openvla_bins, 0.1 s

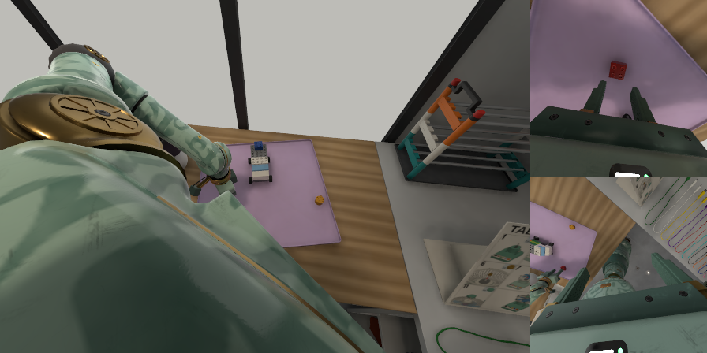R 346 32 176, 0 56 83, 68 61 -41, 110. L -134 66 692, 0 55 84, -48 -73 48, 43. Base. Head 47 56. Camera 685, 0 -56 -83

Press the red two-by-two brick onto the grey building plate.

128 128 128 128 128 128 255 126 134 132 128 128 128 101 128 128 128 128 128
